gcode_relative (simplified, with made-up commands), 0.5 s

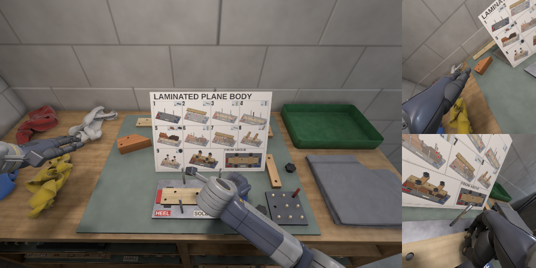R 421 -98 39, 6 -3 -100, 76 -64 7, 0, tips 18 35 106, 19 53 107, 7 44 67, -10 42 60, -21 40 54. L 402 379 204, 0 0 -100, -100 0 0, 30, tips 60 -102 75, 27 -141 100, 5 -152 103, -17 -137 105, -41 -116 91. Base. Head 0 46. Camera 113 1 646, 69 0 -72, 0 -100 0

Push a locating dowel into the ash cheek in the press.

T2 G91 G1 X0.0 Y0.0 Z0.0 A0.0 B0.0 C0.0 S0.0
T2 M100 (thumb) -34.0 53.8 7.5
T2 M100 (index) -10.0 88.7 26.3
T2 M100 (middle) 1.0 109.2 -24.0
T2 M100 (ring) 7.2 99.0 -32.5
T2 M100 (little) 16.8 75.7 -24.5
